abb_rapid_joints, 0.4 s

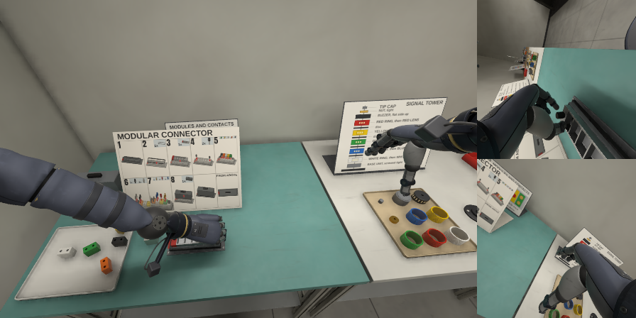R joints 19 123 -17 132 93 -43 41, 408 -366 336, 0 0 -100, 100 0 0, 96, tips 15 -12 123, 21 106 124, 4 106 125, -13 107 122, -28 104 102. L joints 98 27 -143 113 -41 -11 80, 443 33 56, 50 -18 -85, 33 94 -1, 15, tips 15 -26 125, 15 -68 126, 6 -44 74, -10 -40 66, -21 -39 59. Torso joints 737. Base. Head -6 43. Camera 133 -10 654, 73 -7 -68, -10 -99 0
T_ROB_R: MoveAbsJ [19.4,123.4,-16.5,132.4,93.2,-42.7,41.4], vmax, fine, tool0;
T_ROB_R: g_MoveTo 96.0;
T_ROB_R: Set_thumb [14.9,-12.0,123.1];
T_ROB_R: Set_index [21.1,105.6,124.2];
T_ROB_R: Set_middle [3.9,106.2,125.3];
T_ROB_R: Set_ring [-12.5,106.7,121.6];
T_ROB_R: Set_little [-28.2,104.4,102.2];
T_ROB_L: MoveAbsJ [98.3,27.2,-143.4,112.6,-40.9,-11.4,80.3], vmax, fine, tool0;
T_ROB_L: g_MoveTo 15.0;
T_ROB_L: Set_thumb [15.0,-25.9,124.7];
T_ROB_L: Set_index [15.0,-68.2,125.6];
T_ROB_L: Set_middle [6.4,-43.7,74.2];
T_ROB_L: Set_ring [-10.1,-40.4,66.1];
T_ROB_L: Set_little [-21.4,-39.3,59.1];
Set_torso [736.6];
Set_base [0.0,0.0,0.0];
Set_head [-5.8,42.9];

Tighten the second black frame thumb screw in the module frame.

T_ROB_R: MoveAbsJ [19.5,123.2,-16.9,132.4,93.0,-42.5,41.3], vmax, fine, tool0;
T_ROB_L: MoveAbsJ [99.3,25.0,-145.3,114.3,-32.0,-17.3,76.0], vmax, fine, tool0;
T_ROB_L: g_MoveTo 15.1;
T_ROB_L: Set_thumb [14.8,-25.4,124.7];
T_ROB_L: Set_index [14.9,-67.4,125.5];
T_ROB_L: Set_middle [6.3,-44.0,74.1];
T_ROB_L: Set_ring [-10.3,-40.7,65.5];
T_ROB_L: Set_little [-21.6,-39.4,58.9];
Set_torso [737.4];
